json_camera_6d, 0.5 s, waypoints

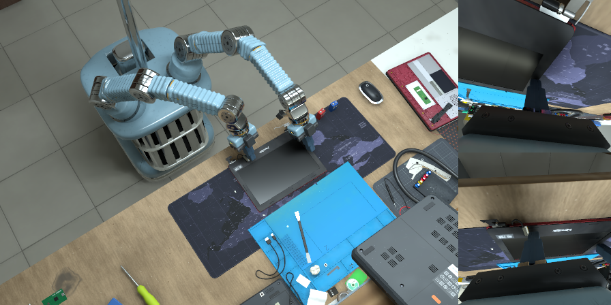R 77 12 1640, 32 68 67, 74 -62 28, 0. L 291 -20 1658, 37 72 58, 75 -61 28, 0. Camera 2291, 1 -41 -91
{"right": {"position": [0.077, 0.012, 1.640], "rotation": [-0.598, -0.403, 0.693, 0.736, -0.618, 0.277], "gripper": 0.000}, "left": {"position": [0.291, -0.020, 1.658], "rotation": [-0.553, -0.334, 0.764, 0.747, -0.605, 0.276], "gripper": 0.000}}

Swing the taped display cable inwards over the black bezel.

{"right": {"position": [0.078, -0.009, 1.616], "rotation": [-0.605, -0.398, 0.689, 0.730, -0.622, 0.282], "gripper": 0.000}, "left": {"position": [0.288, -0.038, 1.628], "rotation": [-0.553, -0.342, 0.760, 0.750, -0.602, 0.274], "gripper": 0.000}}
